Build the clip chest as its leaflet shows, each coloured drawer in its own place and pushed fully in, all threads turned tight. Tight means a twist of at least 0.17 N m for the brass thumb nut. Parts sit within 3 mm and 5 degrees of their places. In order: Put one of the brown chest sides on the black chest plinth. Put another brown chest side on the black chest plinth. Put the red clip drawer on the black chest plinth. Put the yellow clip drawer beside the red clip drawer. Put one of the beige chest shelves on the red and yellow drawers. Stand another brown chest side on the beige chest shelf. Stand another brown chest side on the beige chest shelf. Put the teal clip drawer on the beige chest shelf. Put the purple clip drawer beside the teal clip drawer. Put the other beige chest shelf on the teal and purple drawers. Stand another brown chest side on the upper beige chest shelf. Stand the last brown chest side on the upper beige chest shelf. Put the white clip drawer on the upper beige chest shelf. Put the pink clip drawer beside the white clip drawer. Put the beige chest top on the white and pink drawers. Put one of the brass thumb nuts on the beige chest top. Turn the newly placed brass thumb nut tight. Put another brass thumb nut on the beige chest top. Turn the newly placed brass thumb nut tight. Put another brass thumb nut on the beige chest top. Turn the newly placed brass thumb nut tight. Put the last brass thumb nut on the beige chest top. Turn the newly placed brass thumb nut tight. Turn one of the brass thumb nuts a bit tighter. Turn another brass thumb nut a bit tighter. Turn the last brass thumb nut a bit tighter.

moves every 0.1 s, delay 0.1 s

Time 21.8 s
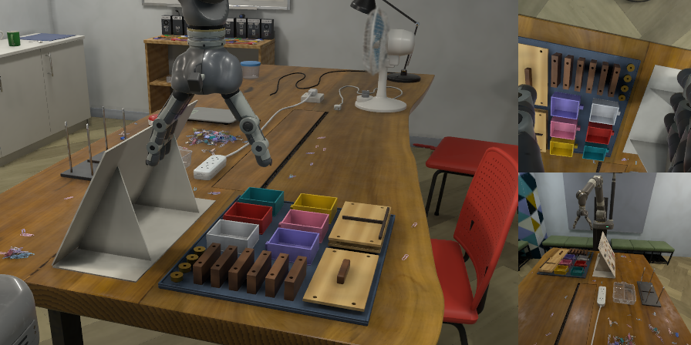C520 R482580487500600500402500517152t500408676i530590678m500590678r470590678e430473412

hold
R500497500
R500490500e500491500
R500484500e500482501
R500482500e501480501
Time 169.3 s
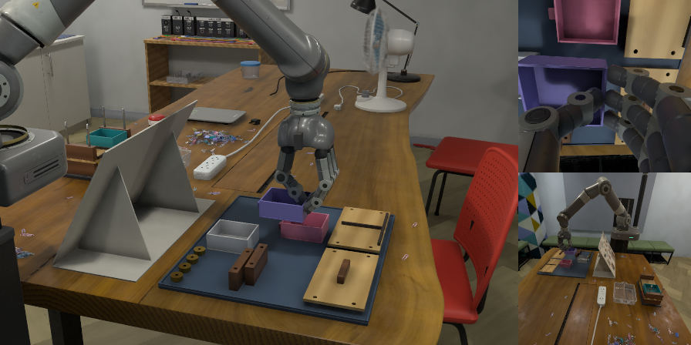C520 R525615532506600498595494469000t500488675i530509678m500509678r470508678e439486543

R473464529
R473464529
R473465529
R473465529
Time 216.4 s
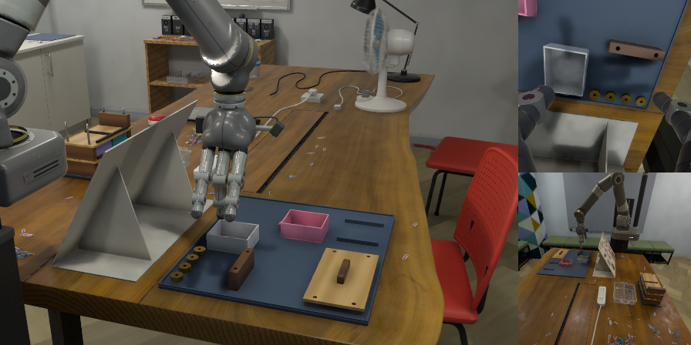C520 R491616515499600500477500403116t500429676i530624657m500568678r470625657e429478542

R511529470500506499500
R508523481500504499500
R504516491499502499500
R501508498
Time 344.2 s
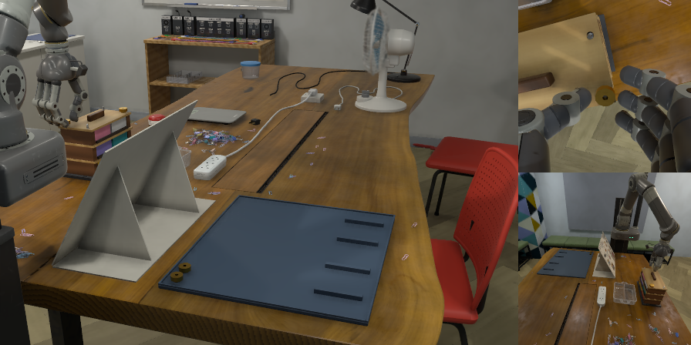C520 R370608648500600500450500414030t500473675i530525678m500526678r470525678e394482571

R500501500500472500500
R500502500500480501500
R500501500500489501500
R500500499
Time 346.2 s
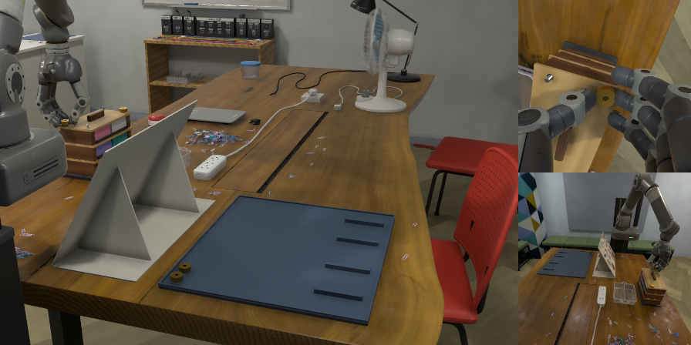C520 R370609648500600500404500529019t500479675i530515677m500521678r470515677e382481570

R500500500500551499500
R500499500500551499500t500508498i500499500m500492498r500499500
R500499500501551500500
R500500501501552500500t500508497e482500498
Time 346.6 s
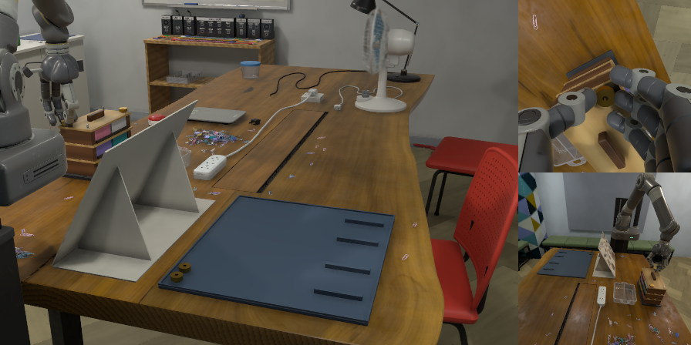C520 R370609647500600500453500588019t500479675i530514677m500521679r470514677e375480569

R500500501500551500500i500499500r500499500
R500500501500551500500
R501500501500551500500t500507498
R501500500500551500500
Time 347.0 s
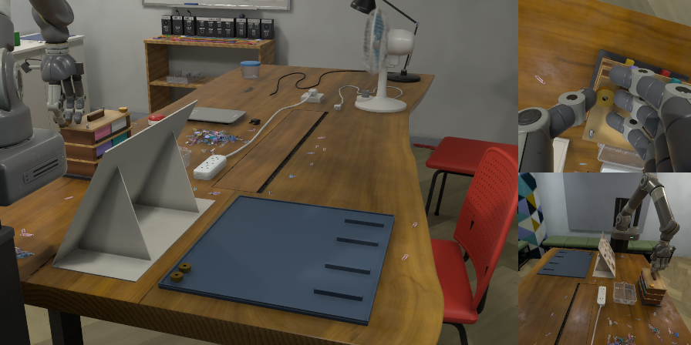C520 R370609647500600500530500595019t500479675i530513677m500521679r470513677e368481568

R500500500500552500500i500501500r500501500
R501500500500552500500t500507498m500493498
R501500500500551499500t500506498
R501500500500551499500
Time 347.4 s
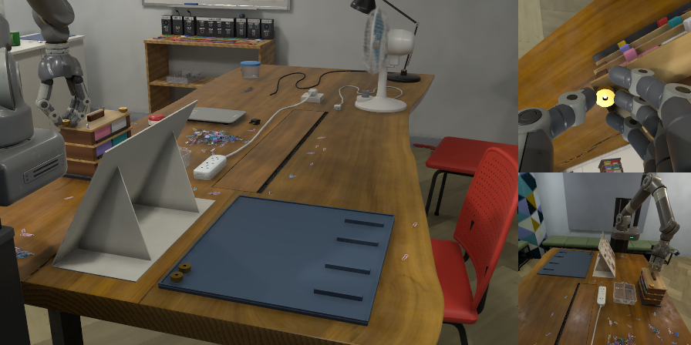C520 R370609648500600500589500545019t500478676i530514677m500521679r470514677e361482568

R501500500500551500500e479506499
R501500500500551500500
R501500500500551500500t500506498
R501500500500551500500
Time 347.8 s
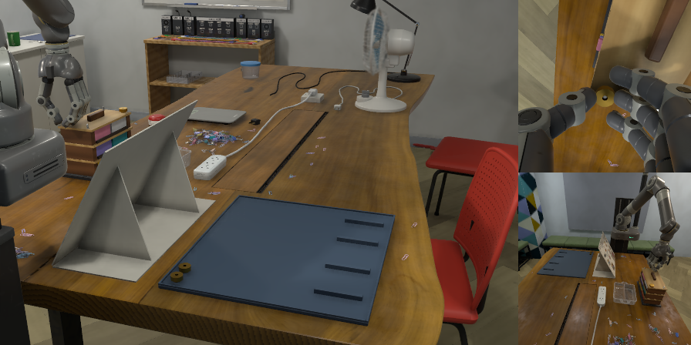C520 R370609648500600500595500469019t500478676i530514677m500521679r470514677e352485568

R501500500500551499500
R501500499500551499500
R501500499500551500500
R501500500500552500500
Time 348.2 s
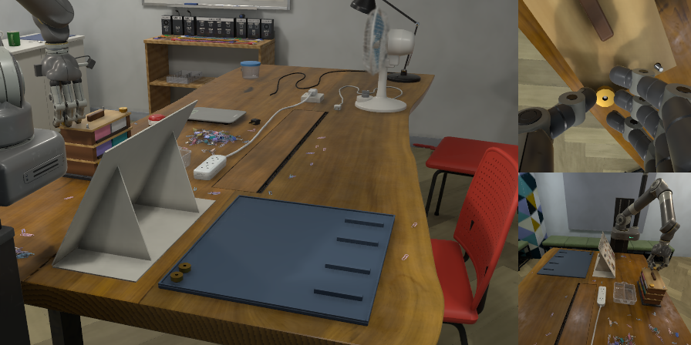C520 R370609648500600500553500415019t500478676i530514677m500521679r470514677e345488567

R500500500500551500500
R500500499500549500500
R500500499500541500500
R500500500500530500500
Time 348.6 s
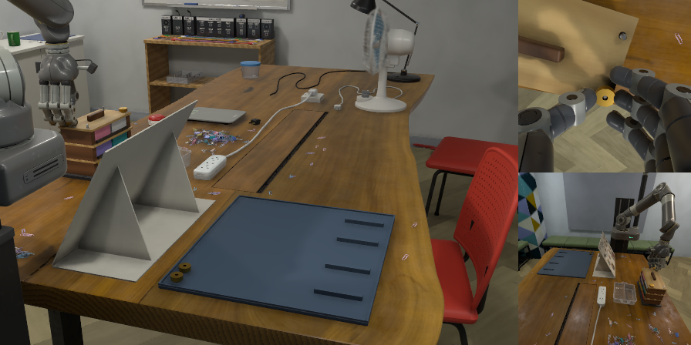C520 R370609648500600500478500402019t500478676i530514677m500521679r470514677e335494567

R500500500499516500500
hold
hold
hold
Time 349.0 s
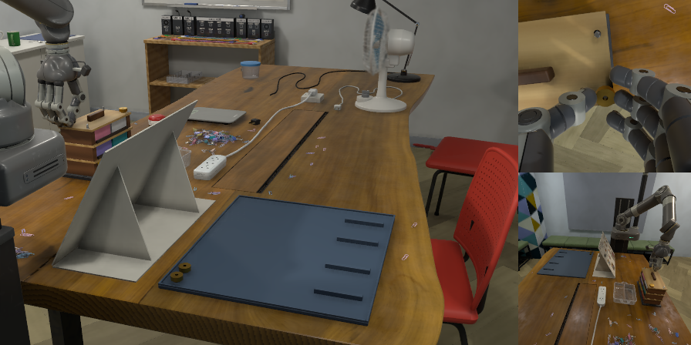C520 R370609648500600500451500413019t500479676i530514677m500521679r470514677e331497568

hold
R500498499500495500500t500504498m500495498
R500497499500488500500t500501499m500498499
R500498500500478500500t500499500i500501500m500501500r500501500
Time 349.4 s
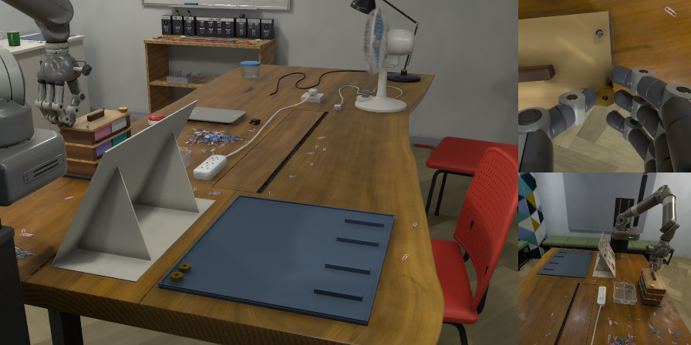C520 R370609648500600500459500409019t500478676i530514677m500521679r470514677e332496567

R500499500500468500500t500498500i500503500m500503500r500503500
R500499500500458500500t500497500i500504500m500504500r500504500
R500500500500451500500t500495500i500505500m500505500r500505500
R500500499500449500500t500494500i500508501r500508501
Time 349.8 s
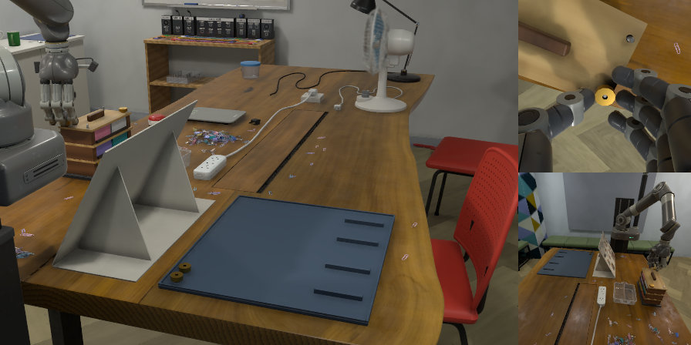C520 R370609648500600500510500400025t500476676i530517677m500524679r470517677e338492567

R501500499500449500500t500497500i500507501m500502499r500507501
R500499500500449501500i500506501m500500499r500506501
R500499500500448501500
R501500500500448500500m500499500
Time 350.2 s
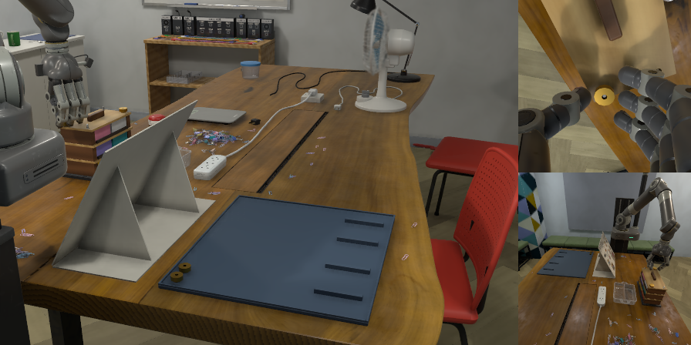C520 R370609648500600500584500446031t500472676i530524678m500526678r470524678e350485567

R500500500500449500500
R500499500500449500500
R500499500500449500500
R500500500500449501500
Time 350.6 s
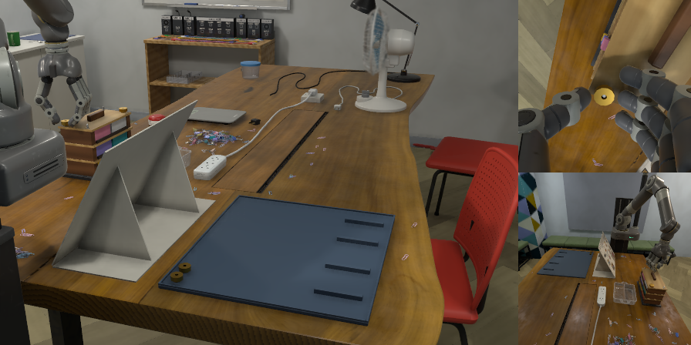C520 R370608648501600500598499522030t500472676i530525678m500526678r470525678e359482568

R500500500500449501500
R501500500500449500500
R500499500500449500500
R500500500500449500500
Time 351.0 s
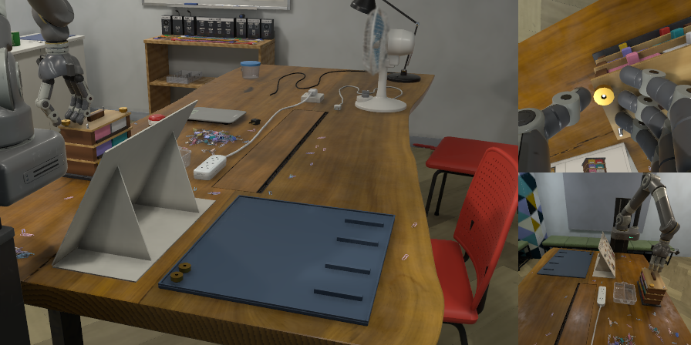C520 R370608648500600500553500585030t500472676i530525678m500526678r470525678e367481568

R500500500500448500500
R500500499499448500500e513500501
R500500500499449500500
R500500500500449500500
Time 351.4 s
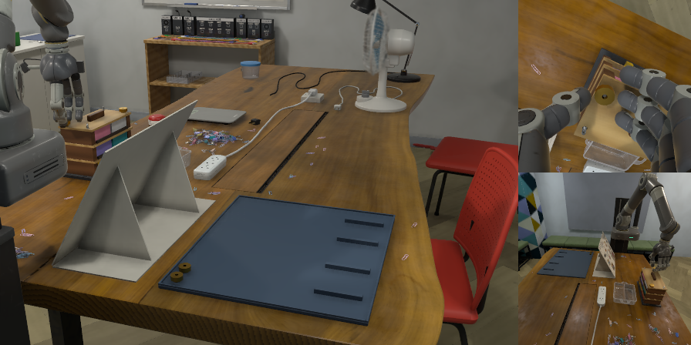C520 R370609648500600500476500597030t500472676i530525678m500526678r470525678e373480569

R501500500500449500500
R501500499500449500500
R500500500500449500500
R500500500500448500500
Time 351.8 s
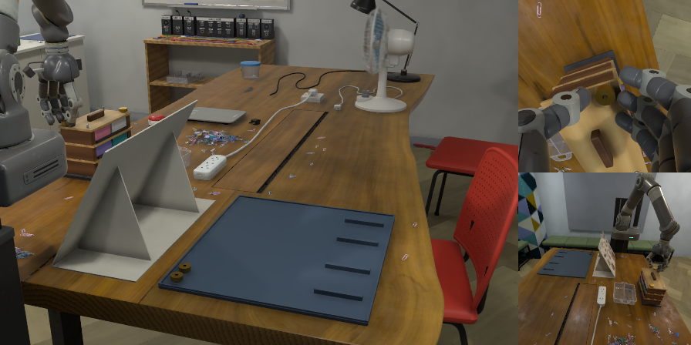C520 R370609648500600500414500551030t500472676i530525678m500526678r470525678e380480569

R500500500499448500500
R500500500499449500500
R500500500500449500500
R500500500500449500500
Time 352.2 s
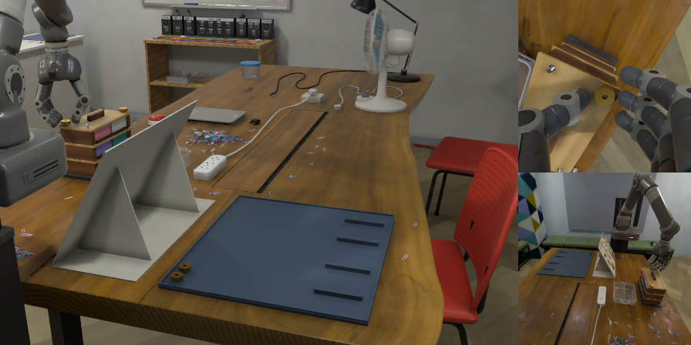C520 R370609648500600500401500483030t500472676i530525678m500526678r470525678e386481570

R500500500500449500500
R500500500500448500500e512502502
R501500500500450500500
R500500500500456500500
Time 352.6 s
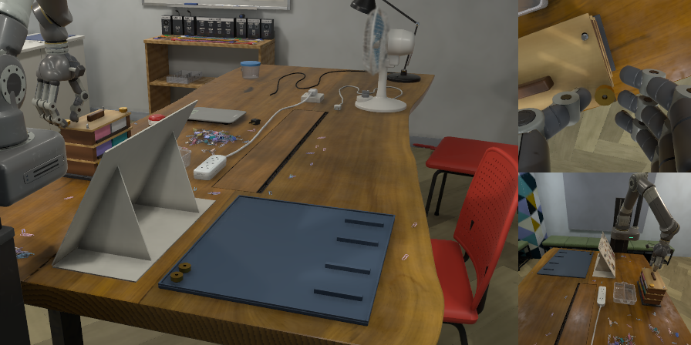C520 R370609648501600500443501418030t500472676i530525678m500526678r470525678e392482570

R500500500499464500500
R500501500500473500500
R500501500500481500500
R500501500500490500500
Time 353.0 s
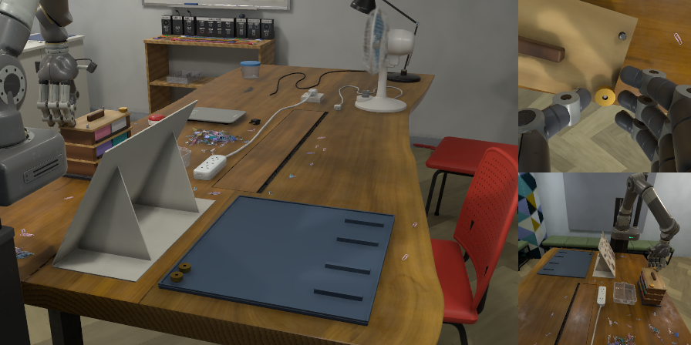C520 R370609648500600500490500400030t500472676i530525678m500526678r470525678e396483571

hold
hold
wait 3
R500500499
hold
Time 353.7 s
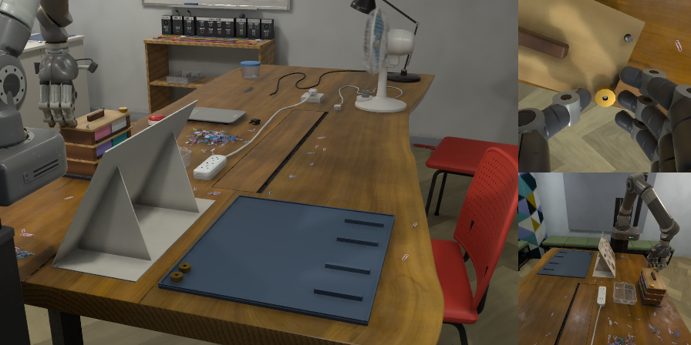C520 R370609648500600500495500400030t500472676i530525678m500526678r470525678e397483571

R500500500
hold
hold
R500500500500501500500t500504500i500497500m500496500r500496500
R500500500500505500500t500505500i500496500m500495500r500495500
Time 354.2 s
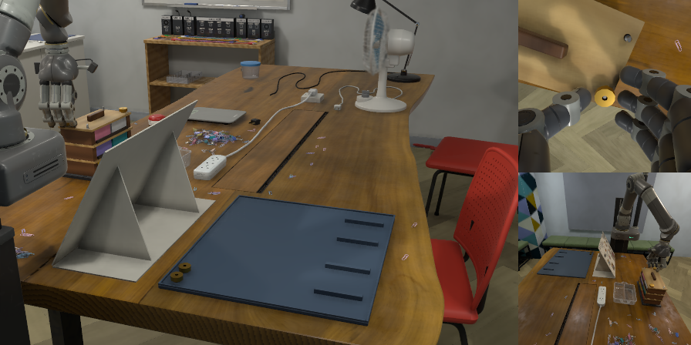C520 R370609648500600500495500400029t500473676i530525678m500525678r470525678e397483571

R500500500500514500500t500505500m500495500
R500499500500524500500t500505500i500496500m500495500r500495500
R500499500500534500500t500501500i500496500m500499500
R500500500500542500500t500501499i500501500m500498499r500500499
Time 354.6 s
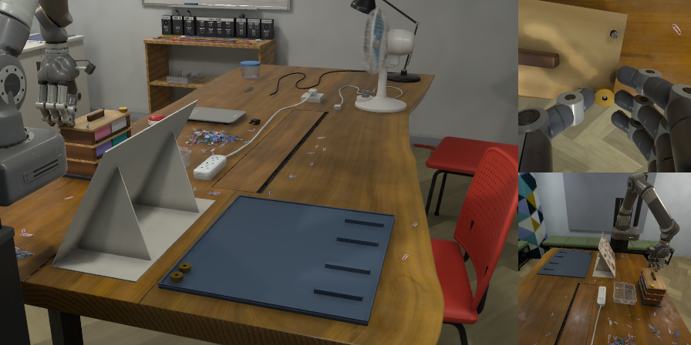C520 R370609648500600500460500408021t500477676i530520678m500521679r470519678e394483571

R500500500500547500500t500505498i500500499m500497498r500499499
R500500500500550500500t500508497i500499499m500495498r500498499
R500500500500551500500t500509497i500497499m500494498r500497499
R500499499500552500500
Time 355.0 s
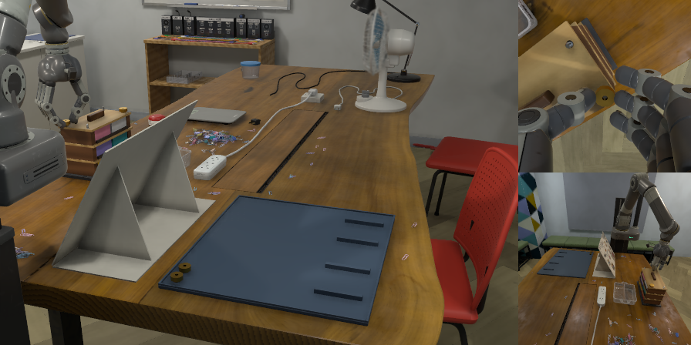C520 R370609648500600500413500451020t500478675i530520677m500521678r470518677e390482571

R499499499500552500500e482497497
R499499500500551500500m500493498r500499500
R499499500500551500500i500499500
R499499500500551500500
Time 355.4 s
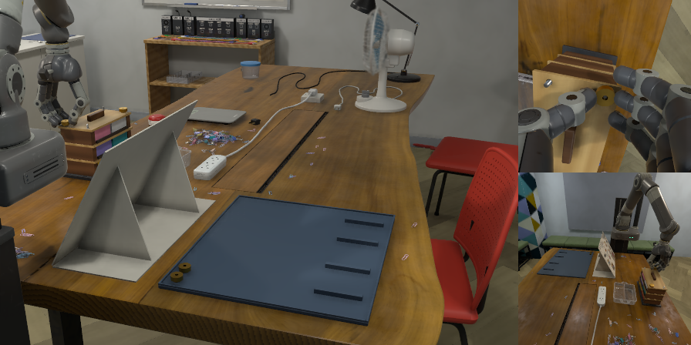C520 R370609648500600500404500529019t500479675i530518677m500521678r470516676e383481570

R499499500500551500500r500499500
R499499500500551499500i500499500
R499499500500551499500t500508497
R500499500501551500500m500493498
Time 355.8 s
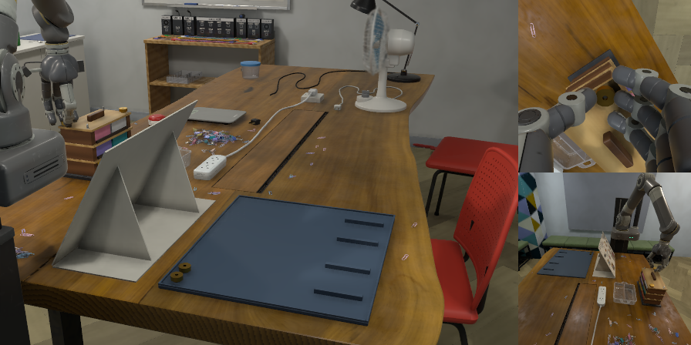C520 R370609647500600500453500588019t500479675i530517677m500521678r470515676e377480569

R500499500501551500500
R500499501500552500500
R500500501500552500500t500508498m500492498
R500499501500551500500e480502499
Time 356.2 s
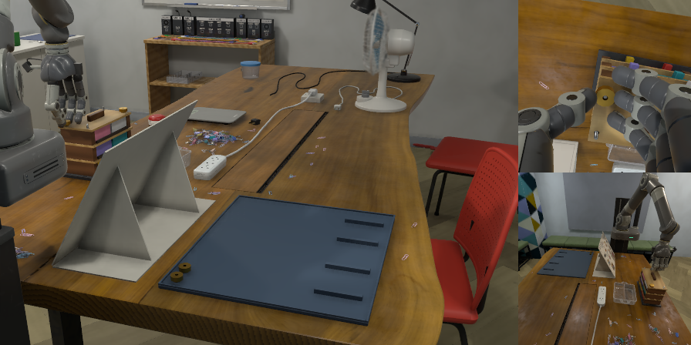C520 R370609647500600500540500592019t500479675i530516677m500521678r470515676e368481568

R500499501500551500500
R500500501500551500500i500499500r500499500
R501500500500551499500t500508497m500491497
R501500500500551499500
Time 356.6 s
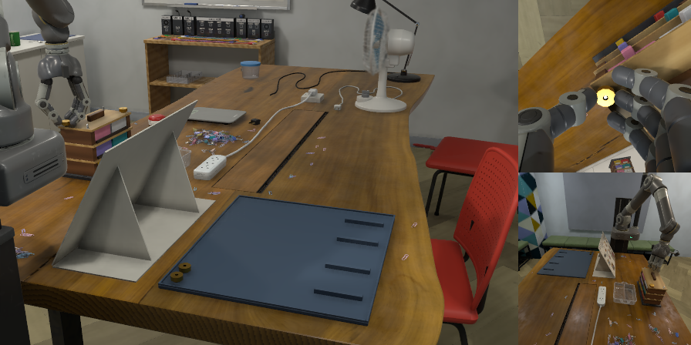C520 R369609647500600500593500536019t500479676i530516677m500521679r470514676e360482568

R501500500500551500500
R501499500501551500500
R501500500500551499500
R501500500500551499500
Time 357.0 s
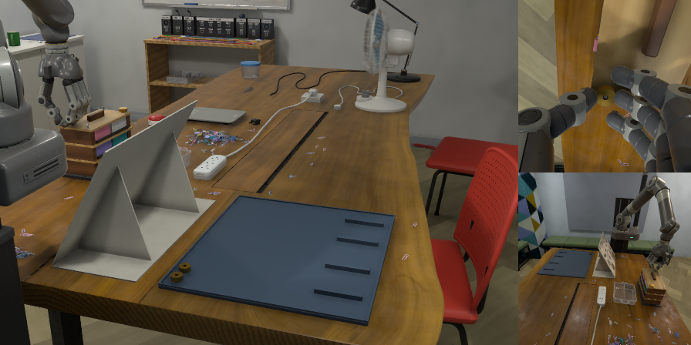C520 R369609648500600500591500459019t500479675i530516676m500521679r470514676e351485568

R501500500500551500500
R501499499500551500500
R501499499500551500500
R500500499500552500500
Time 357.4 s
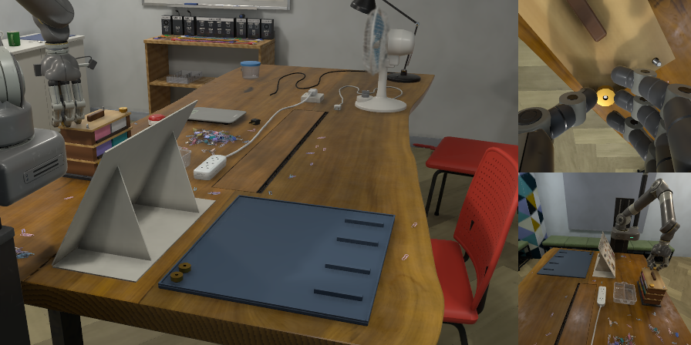C520 R370609648500600500535500406019t500479675i530516676m500521679r470514676e342489567

R500500499500552500500
R500499499500549500500
R500499499500540500500
R500500499499530500500
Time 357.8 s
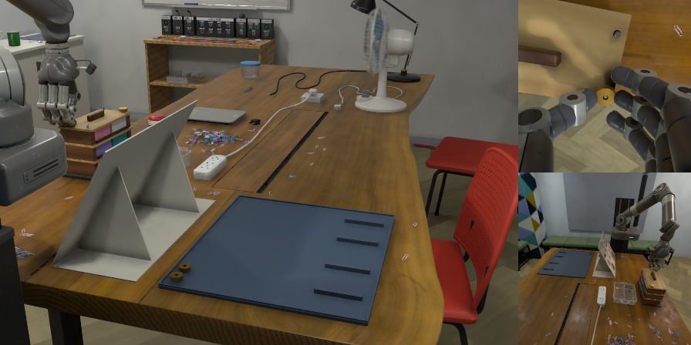C520 R370609648500600501464501407019t500479675i530516676m500521679r470514676e333495567

R500500499499516500500
hold
R500499499500500500500
hold
R500499499500499500500t500506498m500493498
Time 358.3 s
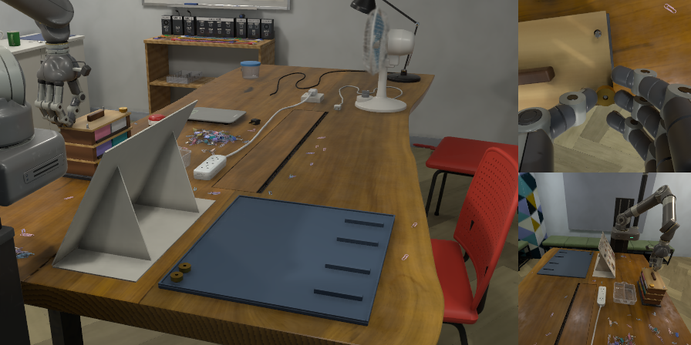C520 R370609648500600500451500413019t500479675i530516676m500521679r470514676e331497567

R500499499500495500500t500502499m500498499
R500498499500488500500t500499500i500501500m500501500r500501500
R500498499500478500500t500498500i500503500m500502500r500503500
R499499499500467500500t500497500i500504500m500504500r500504500
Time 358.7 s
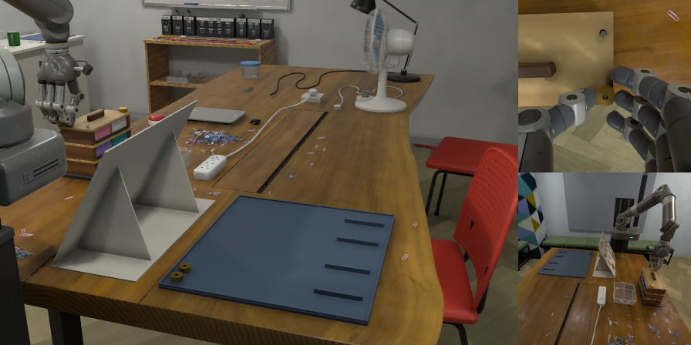C520 R370609648500600500463500407020t500478676i530516676m500522679r470514676e332496567

R500500500500458500500t500496500i500505500m500505500r500505500
R500500500500451500500t500495500i500506501m500503500r500507501
R500499500500449500500t500495500i500506501r500507501
R500499500500449500500t500497500r500506501
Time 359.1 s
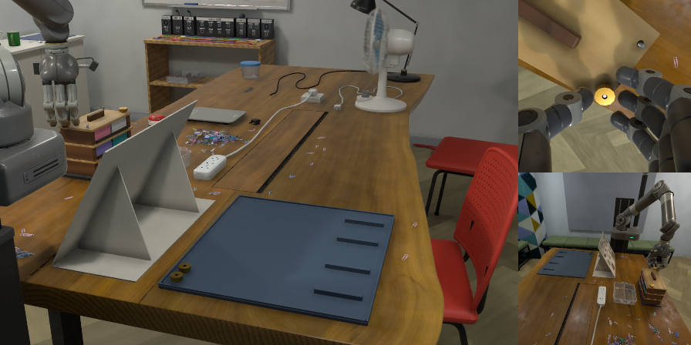C520 R370609648500600500538500408030t500473676i530522677m500526679r470522677e343489567

R500499500500448500500t500499500i500503501
R500500500500448500500r500502501
R501500500500449500500
R501500500500449500500
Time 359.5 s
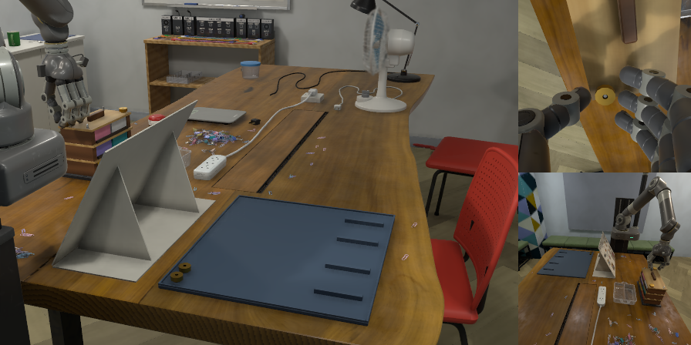C520 R370609648500600500593500463031t500472676i530525678m500526679r470525678e352484567

R500499500500449500500
R500499499500449500500
R500500500500449501500m500499499
R500500500499449501500
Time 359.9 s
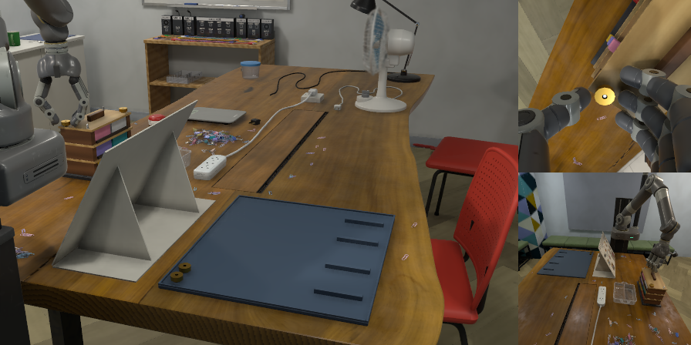C520 R370609648500600500595499531031t500472676i530525678m500526679r470525678e359482567

R501500500500448500500
R500500500500448500500
R500499500500449500500e513499501
R500500500500449500500
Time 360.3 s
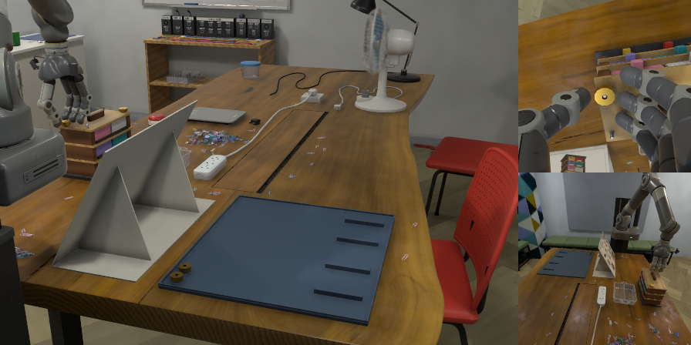C520 R370609648500600500544500590030t500472676i530525678m500525678r470525678e367481568

R500500499500449500500
R500500500499449500500
R500500500499449500500
R500500500500449500500
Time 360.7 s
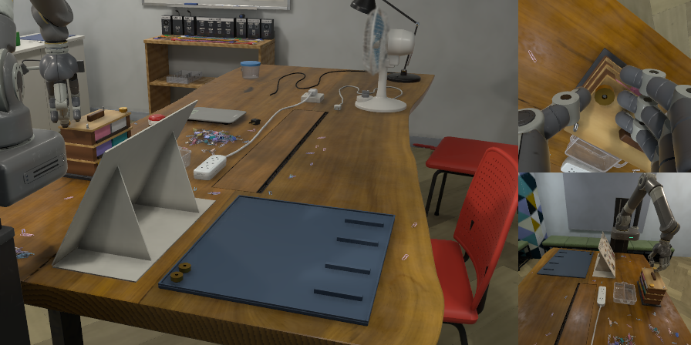C520 R370609648500600500467500594030t500472676i530525678m500525678r470525678e373480569

R501500500500448500500
R501499500500448500500
R500500500500449500500
R500500500500449500500
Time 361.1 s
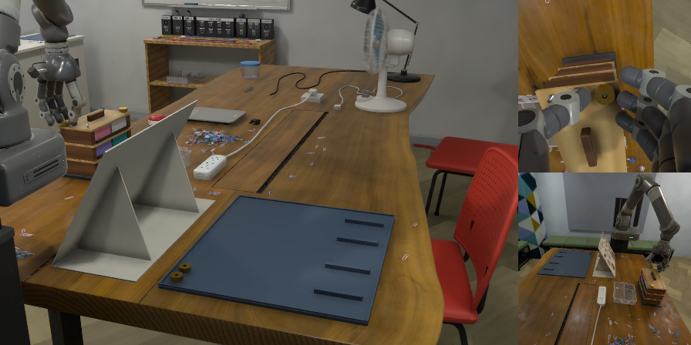C520 R370609648500600500405500532030t500472676i530525678m500525678r470525678e382480569

R500500500499449500500
R500500500499449500500
R500500500500449500500
R500500500500449500500
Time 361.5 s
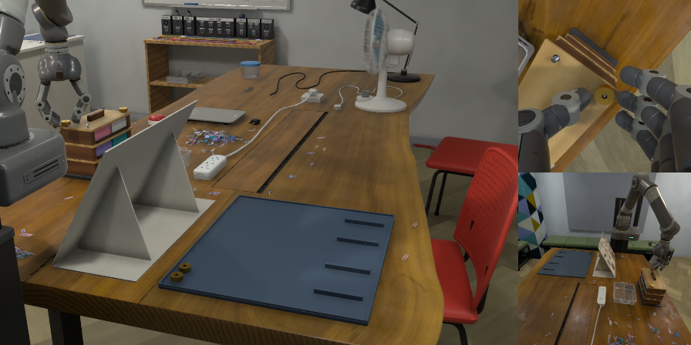C520 R370609648500600500411500455030t500472676i530525678m500525678r470525678e389481570

R500500500500448500500e512502501
R500500500500449500500
R500500499500456500500
R501500499500465500500
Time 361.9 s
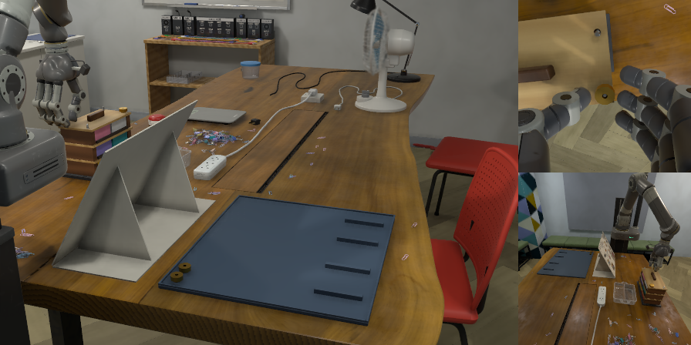C520 R369609648500600500459501409030t500472676i530525678m500525678r470525678e393482570

R500501500500473500500
R500502500500480500500
R500501501500490500500
hold
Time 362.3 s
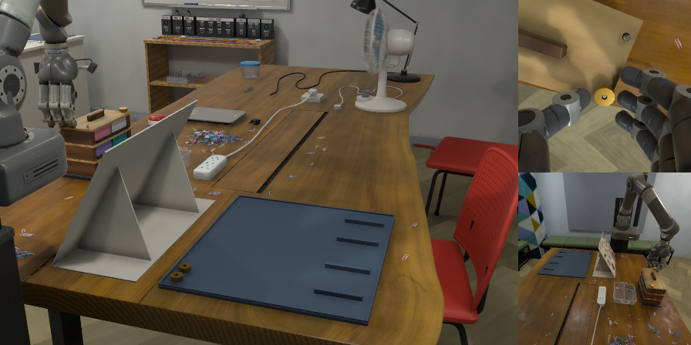C520 R370609648501600500495501400030t500472676i530525678m500525678r470525678e397483571

hold
hold
R500500499500502500500t500505500i500495500m500496500r500495500
R500500499500505500500
R500500500500514500500t500505500i500495500m500496500r500495500
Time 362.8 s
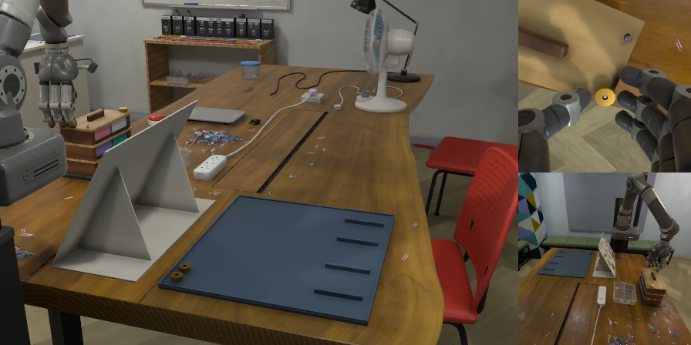C520 R370609648500600500493500400027t500473676i530524678m500524678r470524678e397483571

R500500500500524500500t500505500i500495500m500496500r500495500
R501499500500534500500t500501500i500499500m500501500r500499500
R500499500500542500500t500503498i500499499m500499499r500499499
R500500500500548500500t500507497i500498499m500497499r500498499
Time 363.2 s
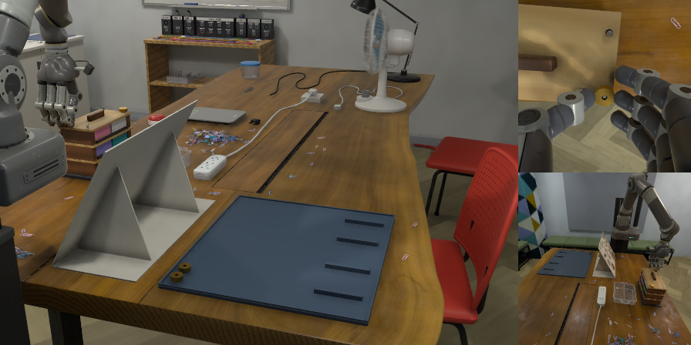C520 R370609648500600500453500412021t500477676i530519678m500522678r470519678e393482571

R500500500500550500500t500508497i500497499m500495499r500497499
R500500499500551500500m500495499r500497499
R500500499500551500500i500497499m500494498r500497499
R499500499500551500500t500507497m500493498
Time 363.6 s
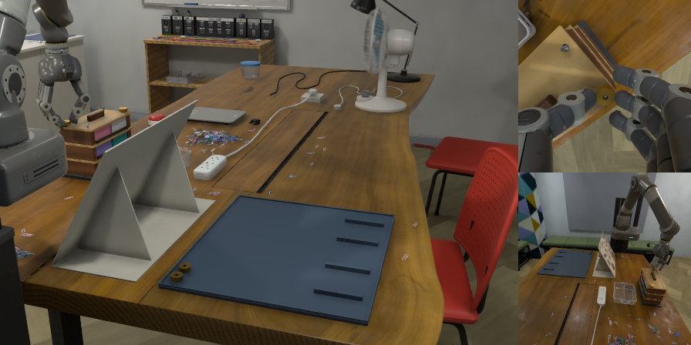C520 R370609648500600500408500461020t500479675i530517677m500522678r470517677e388481570

R499500500500551500500t500507498e482498498
R499500500500551500500
R499500500500551500500
R499500500500552500500
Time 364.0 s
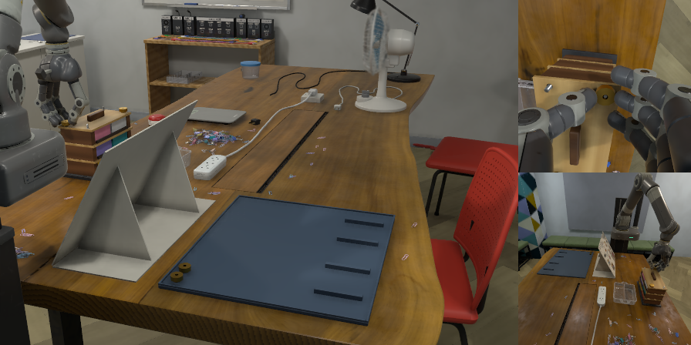C520 R370609648500600500412500547019t500479675i530515676m500521678r470515676e380481569

R499500500500552500500r500499500
R499500500500551500500t500508497
R499500500500551500500
R500500500500551500500
